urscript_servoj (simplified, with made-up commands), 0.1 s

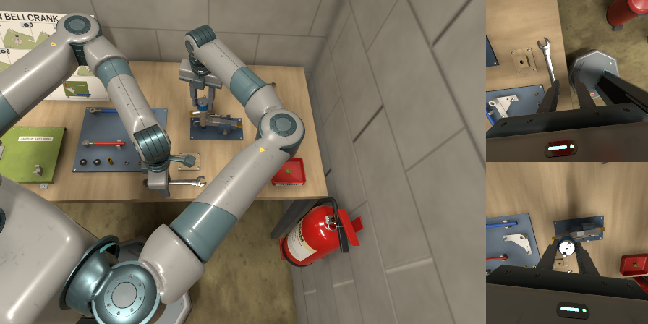R joints 92 16 -91 83 -88 90 51, 656 -30 156, 0 0 -100, 27 -96 0, 43. L joints 91 3 -98 124 86 -82 -118, 360 -74 102, 0 0 -100, -86 -51 0, 38. Torso joints 727. Base. Camera 104 -372 993, 45 13 -88, 46 -88 10
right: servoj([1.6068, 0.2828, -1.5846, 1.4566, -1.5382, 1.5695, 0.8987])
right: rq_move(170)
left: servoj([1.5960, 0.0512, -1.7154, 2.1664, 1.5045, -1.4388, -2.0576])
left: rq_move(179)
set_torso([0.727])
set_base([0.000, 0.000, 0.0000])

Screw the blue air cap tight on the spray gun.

right: servoj([1.6088, 0.2843, -1.5878, 1.4583, -1.5353, 1.5658, 1.4922])
right: rq_move(189)
set_base([0.000, 0.000, 0.0006])
